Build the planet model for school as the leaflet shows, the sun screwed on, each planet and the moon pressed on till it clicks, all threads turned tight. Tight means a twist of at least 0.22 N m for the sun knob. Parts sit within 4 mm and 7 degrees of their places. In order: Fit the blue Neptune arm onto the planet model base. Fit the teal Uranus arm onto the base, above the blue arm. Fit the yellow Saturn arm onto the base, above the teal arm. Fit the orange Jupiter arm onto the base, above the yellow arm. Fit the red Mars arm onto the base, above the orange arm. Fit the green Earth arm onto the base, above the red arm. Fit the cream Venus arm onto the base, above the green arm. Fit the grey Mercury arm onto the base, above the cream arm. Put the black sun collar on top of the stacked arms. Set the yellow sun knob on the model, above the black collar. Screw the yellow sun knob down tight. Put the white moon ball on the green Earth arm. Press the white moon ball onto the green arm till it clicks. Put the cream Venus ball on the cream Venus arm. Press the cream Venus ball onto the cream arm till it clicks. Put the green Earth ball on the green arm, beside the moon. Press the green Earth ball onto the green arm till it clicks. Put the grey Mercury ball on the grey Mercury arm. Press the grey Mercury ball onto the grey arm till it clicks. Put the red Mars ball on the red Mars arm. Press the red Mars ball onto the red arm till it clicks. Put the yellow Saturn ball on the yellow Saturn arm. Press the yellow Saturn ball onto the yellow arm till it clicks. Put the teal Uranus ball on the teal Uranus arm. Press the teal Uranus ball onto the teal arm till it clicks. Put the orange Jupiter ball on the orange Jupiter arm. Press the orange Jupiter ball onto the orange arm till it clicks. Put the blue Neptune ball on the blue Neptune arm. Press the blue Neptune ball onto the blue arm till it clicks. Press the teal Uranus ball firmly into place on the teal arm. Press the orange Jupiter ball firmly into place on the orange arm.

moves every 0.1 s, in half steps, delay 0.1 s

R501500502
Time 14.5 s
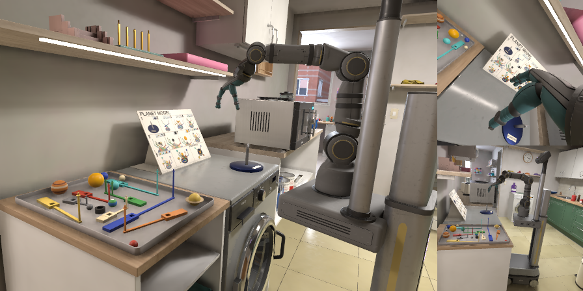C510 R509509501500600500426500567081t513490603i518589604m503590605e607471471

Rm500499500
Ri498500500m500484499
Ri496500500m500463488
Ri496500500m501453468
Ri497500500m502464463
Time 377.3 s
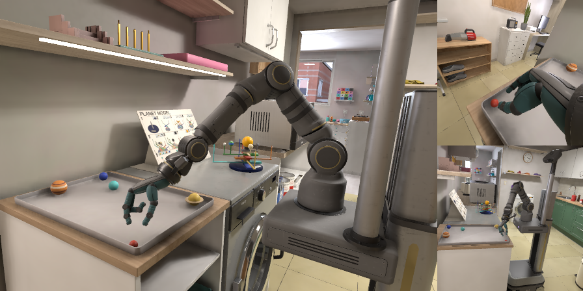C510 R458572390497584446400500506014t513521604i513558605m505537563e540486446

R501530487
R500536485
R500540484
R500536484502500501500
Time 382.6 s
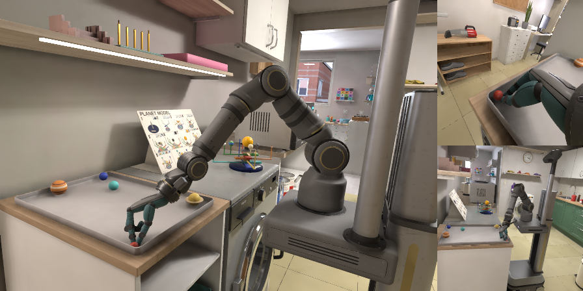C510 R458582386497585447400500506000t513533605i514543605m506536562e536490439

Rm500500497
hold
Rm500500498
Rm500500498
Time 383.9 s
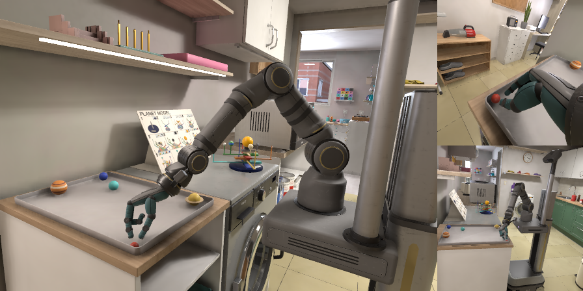C510 R458578387496587451400500509011t513522604i513556605m506536562e539487436

R497480490526522497500t500496500
R497482488528524497500
R497484490530524494500
R497488488530524494500
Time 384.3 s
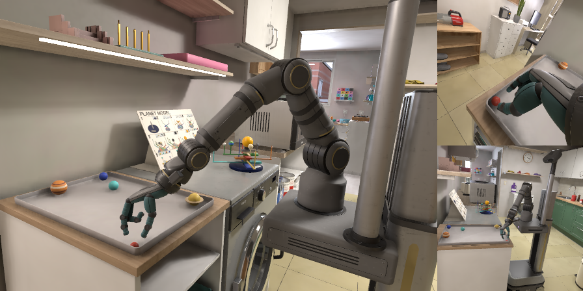C510 R458576385493593465402501520018t513518604i513560605m506536562e546485419

R495492489530522494500
R495498489529522492500
R496502491529522492500
R497506490529524490500
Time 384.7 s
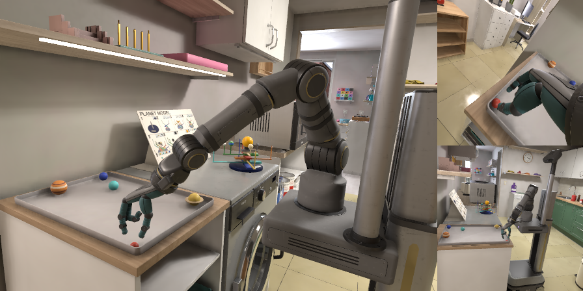C510 R457576384494598480405501532018t513518604i513560605m506536562e550489407

R497508490529522490500
R498506492521516492500
R499502496512510497500
R500500500
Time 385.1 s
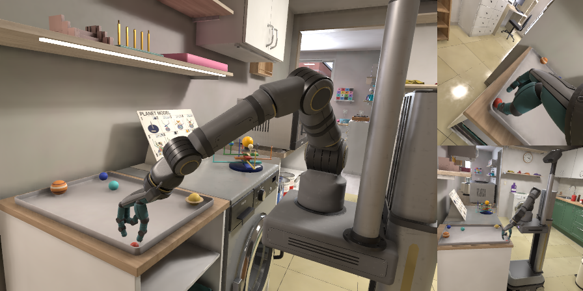C510 R457577383497600493409500542018t513518604i513560605m506536562e550495400

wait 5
R499500502
hold
hold
hold
hold
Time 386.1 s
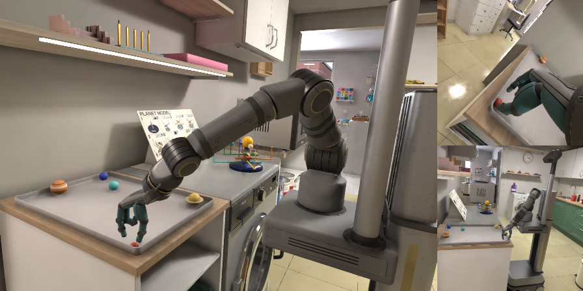C510 R457577383497600494409500542018t513518604i513560605m506536562e550495400

R501504504
R501508504499500498500
R499512504
R499512502
R497510503
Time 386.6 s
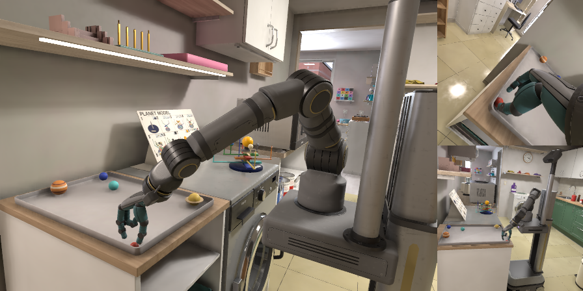C510 R457578383497600494409500542018t513518604i513560605m506536562e549496400

R495508503
R493508506
R491510506
R491510506
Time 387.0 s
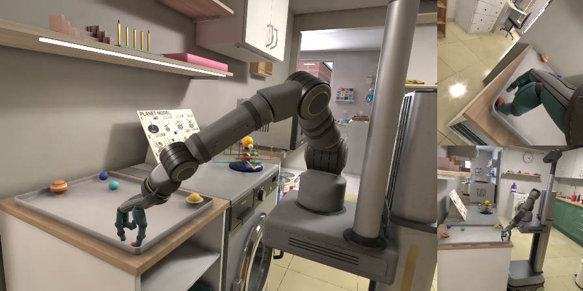C510 R456580384498600493409501542019t513517604i513560605m506536562e548497400

R489512507
R501500502
Rt501504500
hold
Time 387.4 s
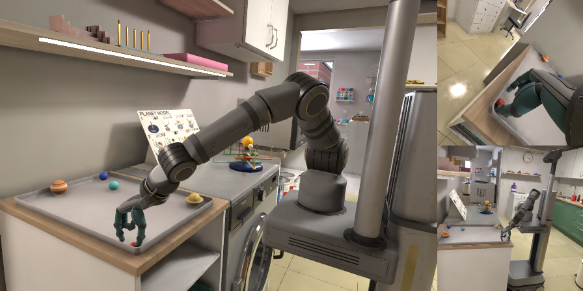C510 R455580384498600493409501542019t512516605i513560605m506536562e548497400

hold
Rt500501500
Rt500499500
R502500501t500501500i500499500
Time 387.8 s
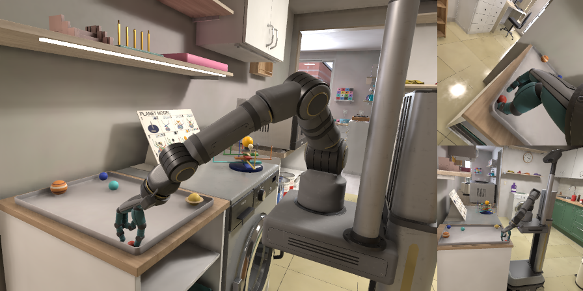C510 R456580384498600493409501542017t513519604i513560605m506536562e548497400

R504504501t500505499i500495499m500500499
R506508500501500502500t500501500i499500500m499500500
R506512500t500504499i500496499m500500499
R504512501t500499500i500501500m500500501
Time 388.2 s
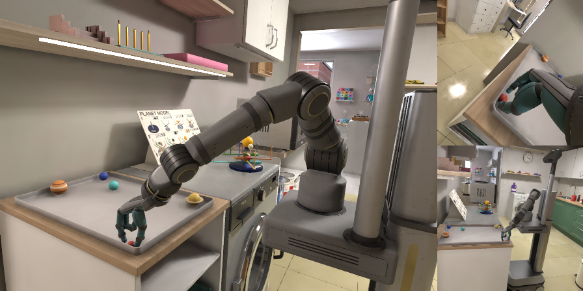C510 R456581383497600494409500542014t513521604i513558605m505536562e549497399

hold
hold
hold
Rt500502500i500498500
Rt500503500i500497500
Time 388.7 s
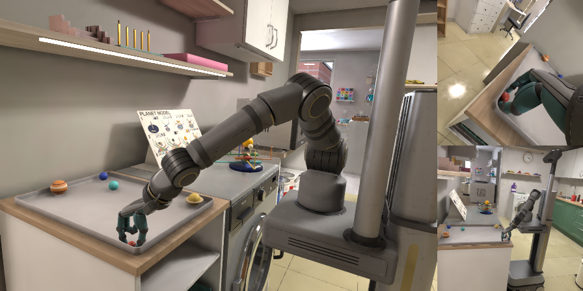C510 R456582383497600494409500542014t513521604i513558605m505536563e549497399

Ri500496500
Rt500503500
Rt500503500i500497500
Ri500496500
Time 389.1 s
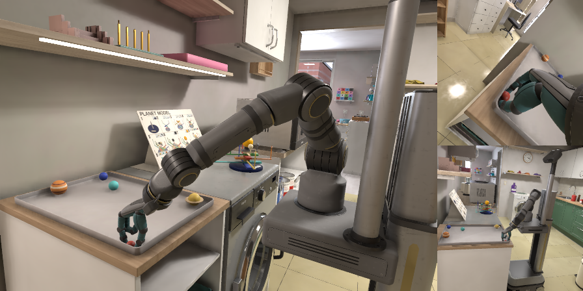C510 R457582383497600494409500542009t513524604i513555605m505536563e549497399

Rt500499500i499500500
Rt500503499i500497499m500500499
Rt500506498i501495498m500500497
Rt500506499
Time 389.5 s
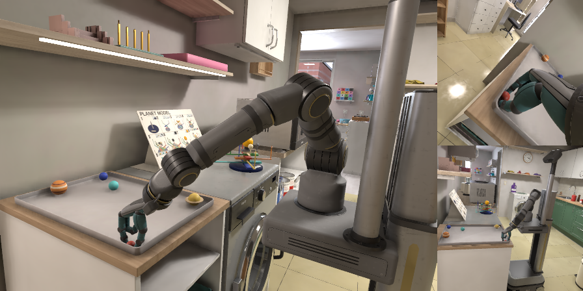C510 R456582383497600494409500542008t513524604i513554605m505536562e549497399

Rt500506499i501495499m500500497
Rm500500497
hold
Rm500500497
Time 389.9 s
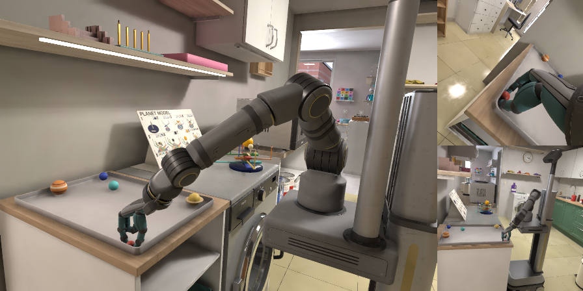C510 R457582383497600494409500542007t513525604i513553605m506537558e549497399

hold
hold
R500494506i501494499m500500498
R499490511
R497480513
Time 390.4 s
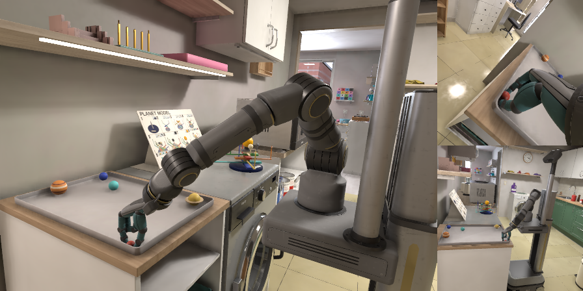C510 R456582384497600494409500542007t513525604i513553605m506537555e549497399

R499472511
R500452506t501506498i500494498m500501499
R501432504
R504414509
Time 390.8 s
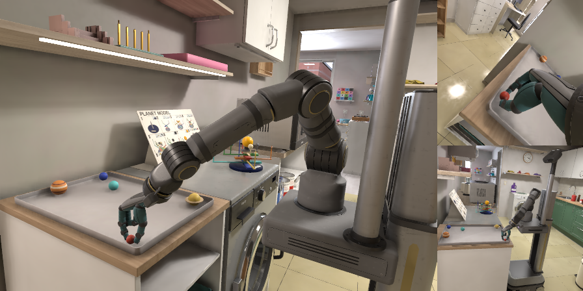C510 R456577385497600494409500542007t513525604i513553605m506537554e550494401

R508406521500502500500
R517414547500506500500
R526428576500510500500
R541450609499514498500
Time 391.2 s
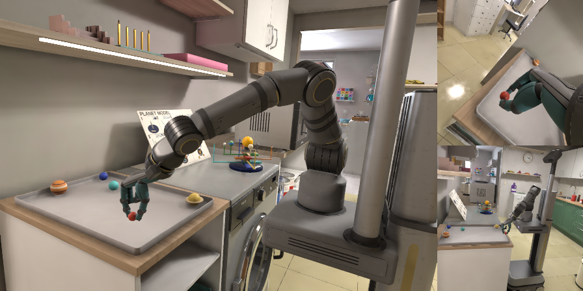C510 R458563389496600494410499544007t513525604i513553605m506538554e554487407

R545466633499518498500
R536478644499520498500
R515484645502522499500
R492486643502522499500
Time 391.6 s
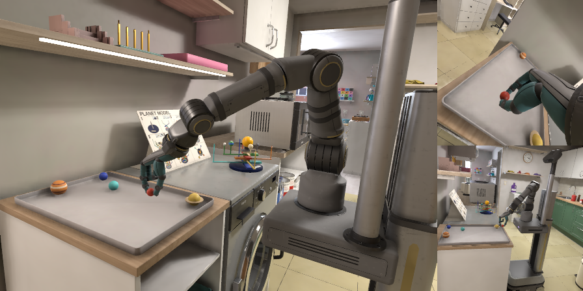C510 R464557409496600494414500552007t513525604i513553605m506538554e560479417

R478486646502522499500
R475486656500522500500
R478486667500522500500
R487486679500522500500
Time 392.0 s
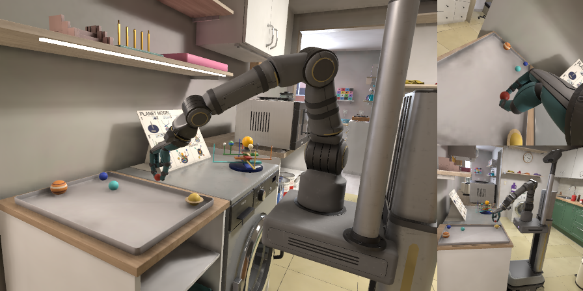C510 R461555432495600495421500562007t513525604i513553605m506538554e557479422

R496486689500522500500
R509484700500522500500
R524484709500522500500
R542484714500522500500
